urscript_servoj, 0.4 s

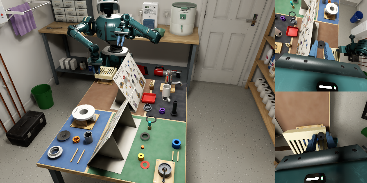R joints 101 0 -110 65 -71 77 52, 514 39 109, 0 0 -100, 15 -99 0, 32. L joints 90 55 -52 117 -107 101 51, 485 244 357, 66 -4 -75, -5 -100 0, 21. Torso joints 375. Base. Camera 1856 712 957, -79 -19 -58, -23 97 0
servoj([1.7601, -0.0027, -1.9227, 1.1365, -1.2448, 1.3390, 0.9141]) # right
rq_move(182) # right
servoj([1.5760, 0.9577, -0.8993, 2.0461, -1.8753, 1.7614, 0.8863]) # left
rq_move(205) # left
set_torso([0.375])
set_base([0.000, 0.000, 0.0000])

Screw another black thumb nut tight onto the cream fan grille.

servoj([1.7322, 0.0077, -1.8767, 1.1359, -1.2911, 1.3682, -0.0114]) # right
servoj([1.5772, 0.9564, -0.8994, 2.0452, -1.8751, 1.7627, 0.8865]) # left
rq_move(253) # left
